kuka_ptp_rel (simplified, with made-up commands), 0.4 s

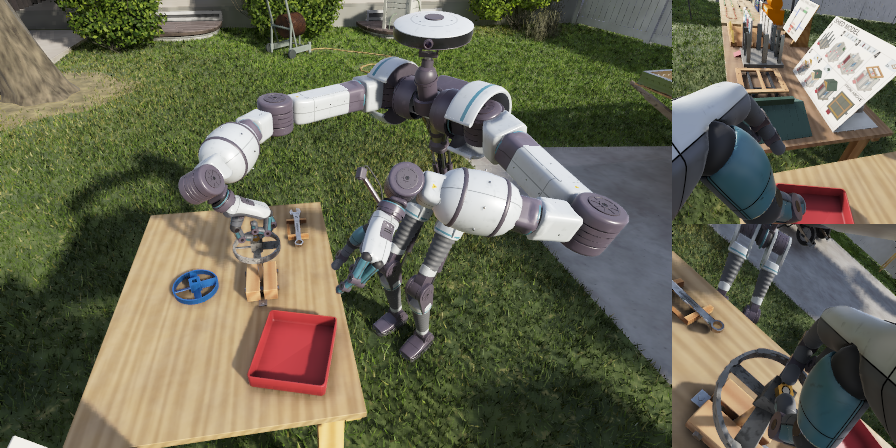R joints 112 9 -93 48 124 -107 -120, 783 10 1061, 0 1 -100, -96 29 0, 4, tips 25 40 133, 27 73 136, 9 55 79. L joints 91 69 -62 120 40 -79 122, 758 361 1168, 55 -34 -77, -52 -86 1, 34, tips 21 -20 153, 22 -95 154, 8 -54 93. Torso joints 491. Base. Camera 1174 859 1786, -51 -63 -59, -78 62 1

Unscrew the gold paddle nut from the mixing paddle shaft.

R: PTP_REL {A1 -0.07, A2 0.78, A3 0.34, A4 1.07, A5 0.24, A6 1.31, A7 2.67}
R: GRIP(5.5)
R: SET_thumb({thumb_x -0.8, thumb_y -10.9, thumb_z 4.1})
R: SET_index({index_x -1.7, index_y 11.6, index_z 5.4})
L: PTP_REL {A1 0.02, A2 -0.02, A3 0.00, A4 0.04, A5 -0.01, A6 -0.05, A7 0.02}
